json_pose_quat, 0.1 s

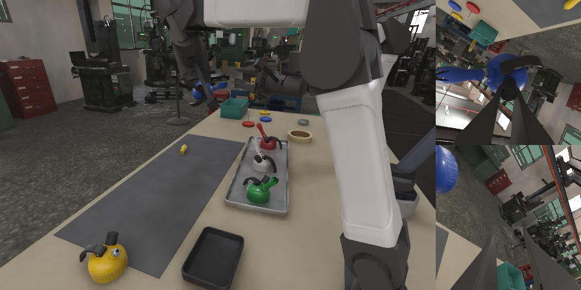R 452 -87 262, 98 -21 0, -8 -36 93, 36. L 508 49 247, 38 -79 -48, 80 54 -25, 18. Camera 178 583 363, 41 -81 -43, -89 -46 1
{"right": {"position": [0.452, -0.087, 0.262], "rotation": [0.455, 0.623, 0.333, 0.542], "gripper": 0.036}, "left": {"position": [0.508, 0.049, 0.247], "rotation": [0.387, 0.349, 0.787, -0.331], "gripper": 0.018}}

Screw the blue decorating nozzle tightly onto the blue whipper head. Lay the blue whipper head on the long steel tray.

{"right": {"position": [0.434, -0.089, 0.260], "rotation": [0.456, 0.622, 0.336, 0.540]}, "left": {"position": [0.492, 0.092, 0.232], "rotation": [0.316, 0.280, 0.840, -0.341], "gripper": 0.008}}
